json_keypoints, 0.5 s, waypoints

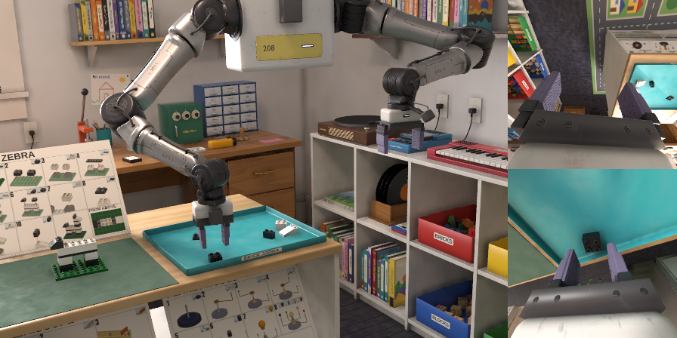R 371 -331 844, 0 0 -100, 4 100 0, 46. L 393 192 1039, 0 0 -100, 0 -100 0, 94. Base. Camera 1779 -664 1379, -93 29 -24, 31 95 -4
{"right": {"points": [371.1, -330.3, 964.1, 369.9, -363.8, 844.2, 372.5, -297.4, 844.0]}, "left": {"points": [392.9, 191.7, 1159.4, 392.8, 134.7, 1039.4, 392.9, 248.7, 1039.4]}, "base": [0.0, 0.0, 0.000]}

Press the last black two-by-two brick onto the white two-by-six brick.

{"right": {"points": [371.9, -331.5, 921.2, 370.5, -364.9, 801.3, 373.5, -298.5, 801.1]}, "left": {"points": [392.9, 191.8, 1159.4, 392.8, 134.7, 1039.4, 392.9, 248.7, 1039.4]}}
